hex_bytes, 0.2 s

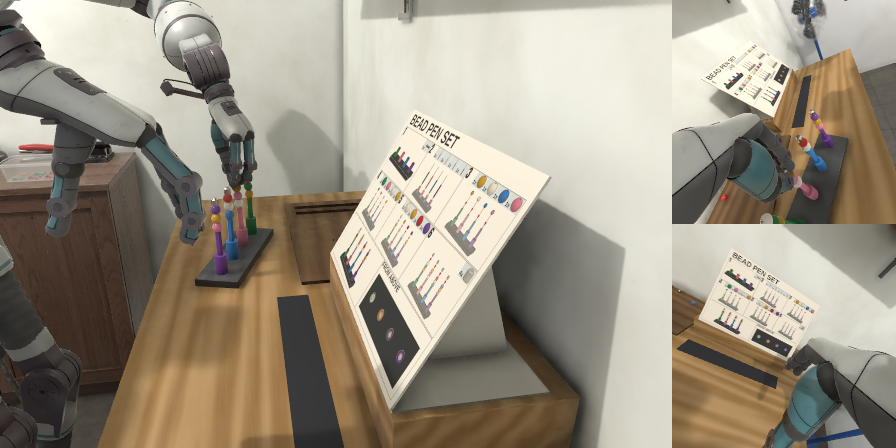R -226 193 499, 0 100 0, 100 0 -1, 119, tips 21 -14 152, 30 130 154, 6 130 155. L -220 306 1056, 0 100 1, -69 -1 73, 0, tips 23 -46 153, 35 -68 154, 9 -65 154. Base. Camera 482, 0 37 93, 100 1 0

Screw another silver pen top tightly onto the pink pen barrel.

8008008008008008000008008008008008008008008008007F77FA8038007FBA5DFFF800800800800800800800800800800800800
